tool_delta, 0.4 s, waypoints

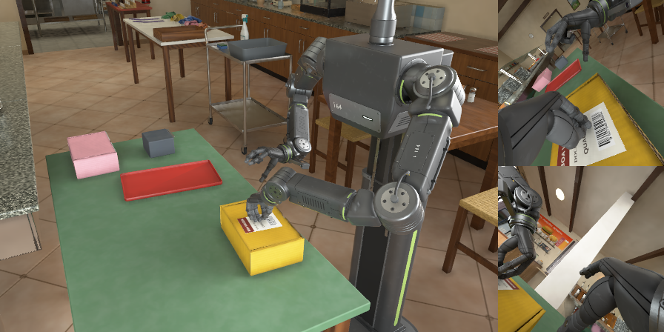R 18 634 1191, -67 53 -52, -42 -85 -32, 81, tips 12 -10 103, 20 86 105, 6 90 106, -8 34 55, -18 33 50. L 37 706 1031, -3 100 5, 54 6 -84, 0, tips 12 -40 99, 20 -41 105, 3 -42 105, -11 -42 102, -23 -44 92. Base. Camera 796, 0 46 89, 100 0 0

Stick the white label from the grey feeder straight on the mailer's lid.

R500500500t500501500i500503499m500500500r500499500l500500500 L501534458500500499507t497514502i502490502m501492501r500493500l500493500 B500500500
